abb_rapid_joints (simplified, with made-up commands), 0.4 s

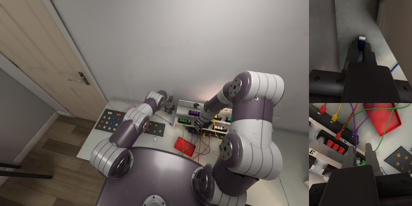R joints 1 23 27 113 -4 18 135, 377 -197 211, -2 -2 -100, -74 67 0, 21. L joints -17 89 4 49 13 31 -91, 573 1 16, 10 -16 -98, -98 12 -12, 14. Torso joints 838. Base. Camera 11 16 904, 57 13 -81, 22 -98 0
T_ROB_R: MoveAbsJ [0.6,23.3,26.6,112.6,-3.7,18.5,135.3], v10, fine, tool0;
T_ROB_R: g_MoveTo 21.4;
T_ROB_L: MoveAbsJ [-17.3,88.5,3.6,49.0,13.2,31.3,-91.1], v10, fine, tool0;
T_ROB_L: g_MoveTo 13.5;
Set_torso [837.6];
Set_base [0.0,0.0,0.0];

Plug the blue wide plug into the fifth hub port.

T_ROB_R: MoveAbsJ [0.6,22.9,26.7,113.0,-3.7,18.3,135.3], v10, fine, tool0;
T_ROB_L: MoveAbsJ [-14.8,86.0,4.8,52.0,13.6,32.8,-91.4], v80, fine, tool0;
T_ROB_L: g_MoveTo 0.3;
Set_base [0.1,0.0,0.0];
